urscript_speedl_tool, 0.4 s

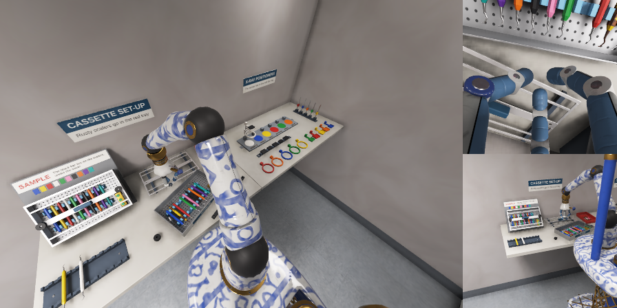R -304 643 452, 0 100 1, -79 1 -61, 18, tips 0 -17 146, 15 9 147, -15 8 146. Base. Camera 734, 0 71 71, 100 0 0

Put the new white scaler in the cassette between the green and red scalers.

speedl(in_tool([0.086, 0.257, 0.000, -0.02, -0.01, -0.02]), a=5)
rq_move(222)
set_thumb([0.000, 0.000, 0.000])
set_index([0.000, 0.000, 0.000])
set_middle([0.000, 0.000, 0.000])
set_base([0.000, 0.000, 0.000])
